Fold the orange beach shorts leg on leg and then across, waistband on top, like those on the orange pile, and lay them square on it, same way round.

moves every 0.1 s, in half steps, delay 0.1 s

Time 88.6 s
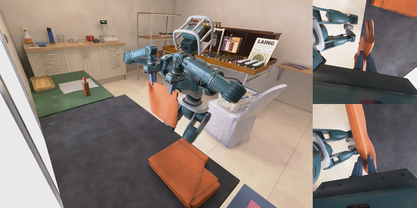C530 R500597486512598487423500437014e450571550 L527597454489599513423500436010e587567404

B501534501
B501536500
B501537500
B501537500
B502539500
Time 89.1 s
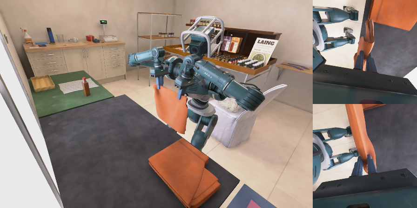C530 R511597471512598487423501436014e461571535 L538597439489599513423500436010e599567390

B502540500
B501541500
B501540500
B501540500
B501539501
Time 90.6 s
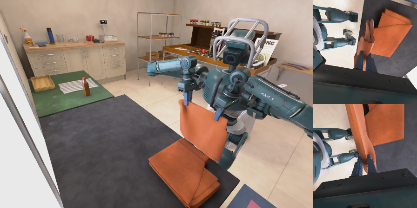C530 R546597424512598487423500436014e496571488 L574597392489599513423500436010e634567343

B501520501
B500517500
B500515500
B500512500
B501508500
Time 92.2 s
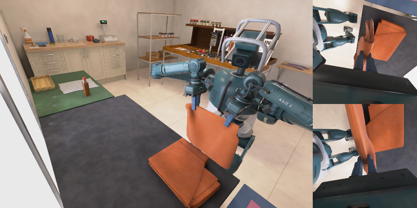C530 R553597415512598487423500436014e504571478 L581597383489599513423500436010e643567333

R500504500 L500506500501500498500
R499512502503500499500 L498512499
R499516502503500497500 L496516499503502497500
R498516499504500495500 L496516499503502497500
R498518499 L494518498504500495500
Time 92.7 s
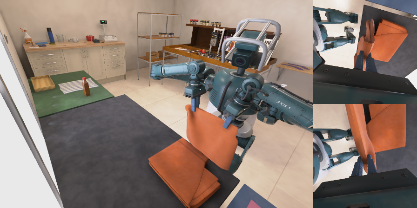C530 R553600415513598488423502436014e504573478 L580600383491599514423502437010e642568332

R498520499503502497500 L494520498504500495500
R496522499504502495500 L494522500504502495500
R494520498504500495500 L493522497503502497500
R494522498504500495500 L491522496504500495500
R494522498504500495500 L493522497506500496500
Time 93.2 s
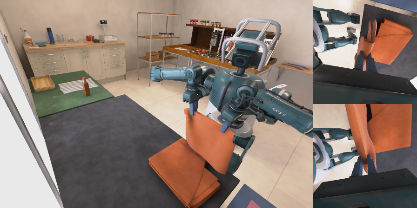C530 R552606415516598491423507437014e503576478 L578605382495598518422507437010e641572332

R493524495505500493500 L491524495506500496500
R492524493505500493500 L490526492505500493500
R490526492505500493500 L488526491505500493500
R489524489505500493500 L486526491505500493500
R485526488505500493500 L485526488507500494500
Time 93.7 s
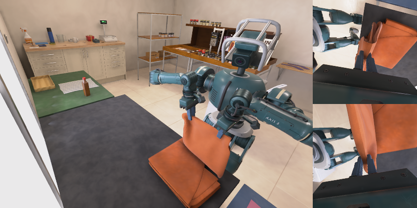C530 R550613413522597496423515438014e503581478 L576612381500597522423514438010e639576331

R484526485505500493500 L484526485505500493500
R480524484504500495500 L481524482504500495500
R477522481503500497500 L477524481504500495500
R475522480503500497500 L475522480e484508503
R472522477503500497500 L472522477501500496500e484506503
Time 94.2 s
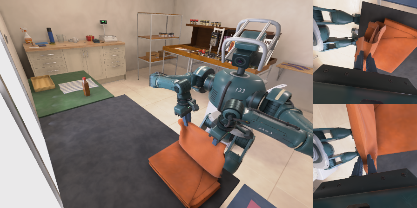C530 R545619409527596499424521439014e503586477 L571619376505596527424521439010e635580332

R471522476501500496500 L471522476503500497500e481506504
R471522476501500496500 L471522476
R471524476 L471524476501500498500
R471524476503500499500 L471524476501500496500
R471526476503500497500 L471526476
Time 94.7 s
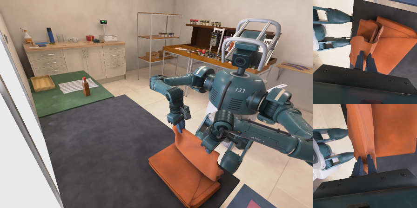C530 R537625403530596501425524439014e504589474 L563625370508596529424524439010e630582333

R472526477 L471526476503500499500
R472526477501500498500 L471528476503500499500
R471528476501500498500 L472528477501500496500
R471528476503500499500 L472528477501498496500
R472528477503500499500 L472526477
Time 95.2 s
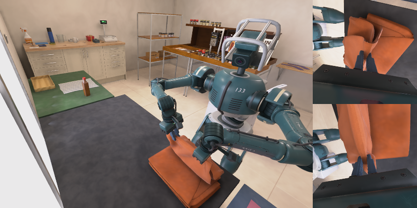C530 R529633396532595504425528439014e505592469 L555632364511595531425528440010e624586335

R474526477501500498500 L474526477503500499500
R475526480501500498500 L474524479
R475524480501500498500 L475526480501500498500
R475524480 L475526480501500498500
R475524480501500498500 L477524481501500498500
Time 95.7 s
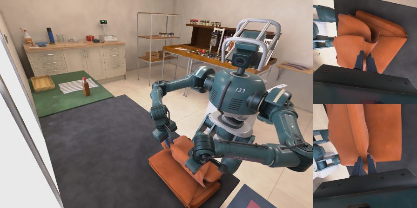C530 R522640391534594505426530440014e508595463 L548639358512594532426530440010e617589337

R477524481 L477522483501500498500e475502514
R479522481 L478522483
R480520484502500501500 L480520484
R482518485 L482520485501500498500
R484518485501500498500 L483518487
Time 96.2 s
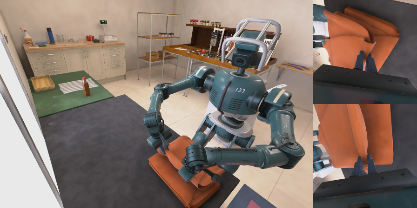C530 R517646386535593507426532440014e511596457 L542645354513593533426531440010e610591341

R485516488 L485516488
R486514491 L487514489500500500500
R486512491500500500500 L488514491
R489512489 L488512491501500498500
R491512490 L488512491
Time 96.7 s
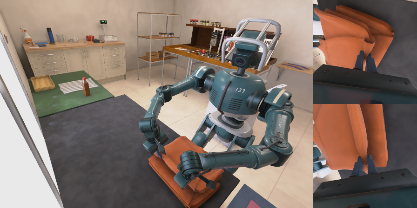C530 R513650383536593507427533440014e515597452 L539649351514593534427533441010e605593345

R490510492502500501500 L490510492
R491510495 L492510493
R493508495500500500500 L494508493
R495506496
L498500499500500500500
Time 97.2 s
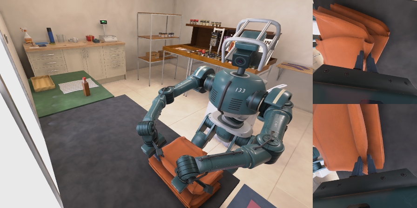C530 R511652382537593508427534441014e518598448 L537652349515593534427534441010e601595348

L498500499
hold
hold
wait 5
R496504499 L498504499
R496506499497502501500 L496508499499500502500
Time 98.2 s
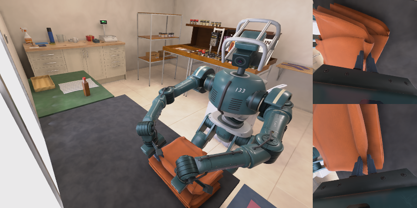C530 R511652382537593508427534441014e518598447 L536652349515593534427534441010e601595349

R497508497497502503500 L497510497499500504500
R495508496497500503510 L495508496499500504510
R495506496497500503500 L495506496496500505500
R493504497496500505500 L494506498496500505500
R494500498496500505496 L495500496496500505496
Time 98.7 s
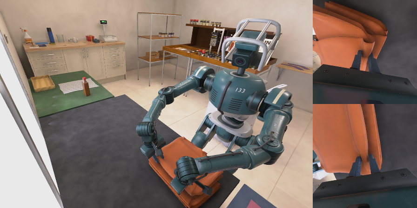C530 R510654381535594505426530440024e518598448 L535654348512594532426530440020e601595348

R495500496496500505500 L493500495496500505503
R493502495496500505505 L493500495496500505500
R494502493495500507514 L493502495496500505511
R494500493495500507500 L493500495495500507500
R493500495495500507512 L494500493495500507512
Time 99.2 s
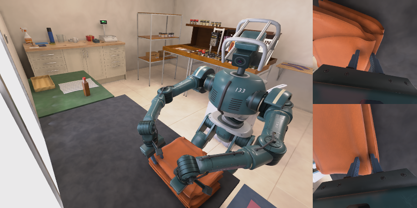C530 R509654380530596501424524439035e516598450 L534654347508595529425525439032e602595347

R493500495493500506500 L492500493495500507500
R494500493493500506513 L490500492493500508515
R492498493493500508500 L490500492493500508500
R492498493495500509500 L492500493493500508500
hold
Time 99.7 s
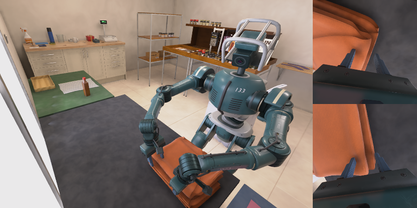C530 R507654378523597496423516438056e515598452 L532654345501597524423516438056e604595346

R499500497
hold
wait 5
R499502502
hold
hold
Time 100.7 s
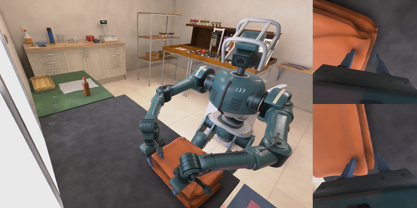C530 R506654378522597496423515438056e515597453 L531654345500597522423514438056e605594345

hold
R500490500 L498492499
R500480500497500501503 L498482499499500502503
R500474500 L500474500e502482494
R500472500499500502505 L503470499499500502504e509478493
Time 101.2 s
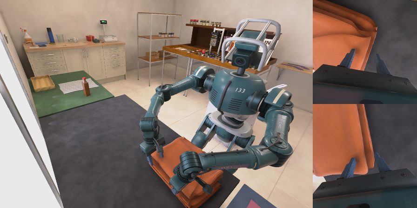C530 R506652378522597495423514438056e514597453 L531652345500597522423514438057e605594345

R500468500499500502500 L503468499
R499464502 L503466499
R499460504 L503462499499500502500
R501458503499500502505 L503458499497500501505
R503454503497500501500 L507456498497500501500
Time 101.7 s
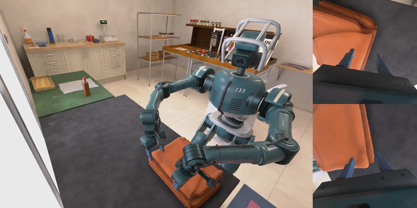C530 R506642378521598494423512438065e513592455 L532642344498598521423512438065e607589343

R502452505497500501503 L511454498497500501503
R505452508 L516454497
R509452510498500499504 L520452497499500502504
R512450513496500499500 L527450497
R513448516496500499503 L531450497498500499503e526472486
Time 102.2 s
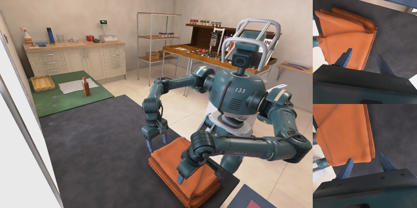C530 R508629380520598492423510437073e511587457 L536629344497598520423510437073e611583341

R516448519498500499500 L533450497498500499500e528470487
R518448520496500499503 L537452497497500501504e534474485
R520448520 L542452497
R521450523496500499504 L544452495498500499503
R521452523496500499500 L544456495
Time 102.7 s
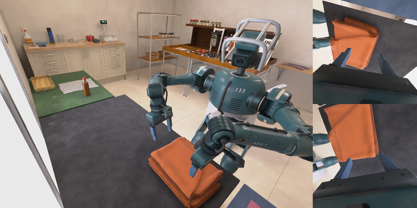C530 R513615385520597489423509437083e508581463 L546616343496598518423508437083e620577337

R521456523496500499500 L546458496498500499503
R524456522496500499500 L546460496
R522458521496502499505 L544460497
R520462520496502499500 L541464498500502500500
R518466520497500497500 L539468498498502499504
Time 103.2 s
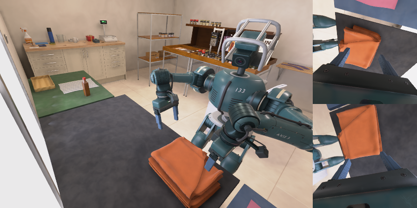C530 R518603391521596484422507438088e506577470 L558605342496599517423508437086e630573334

R518470520 L536474496498500499500
R515474516498500499500 L531476497
R510484508 L518486498e515488499
R503494503498500499503
L500500500
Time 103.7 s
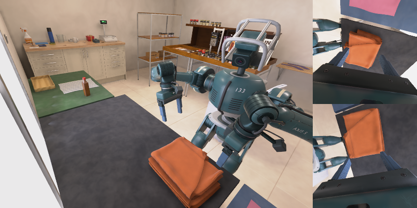C530 R522597395522596482422506437088e505575473 L565600341496599516422507437090e638570333

hold
hold
hold
hold
hold
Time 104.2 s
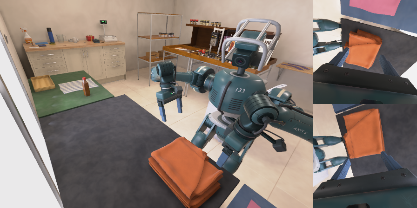C530 R522597395522596482422506437091e505575473 L565600341496599516422507437090e638570333

hold
hold
hold
hold
hold
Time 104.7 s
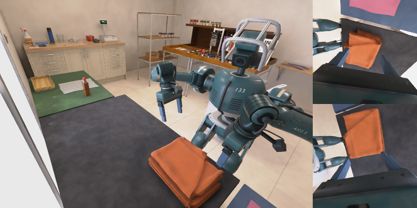C530 R522597395522596482422506437091e505575473 L565600341496599516422507437090e638570333

done
